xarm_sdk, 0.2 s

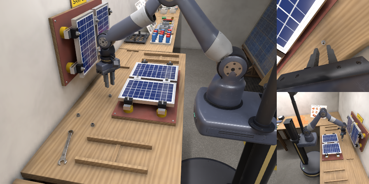R 590 -27 76, 0 0 -100, 50 87 0, 25. Base. Camera 258 873 604, 17 -84 -52, -98 -21 1
arm.set_servo_cartesian([590.3, -26.7, 76.0, -179.8, -0.1, 150.2])
arm.set_gripper_position(193)
base.move(0.0, 0.0, 0.0)

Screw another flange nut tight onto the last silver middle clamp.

arm.set_servo_cartesian([594.2, -25.7, 59.3, -180.1, 0.0, 152.1])
arm.set_gripper_position(197)
base.move(-0.1, 0.0, 0.0)
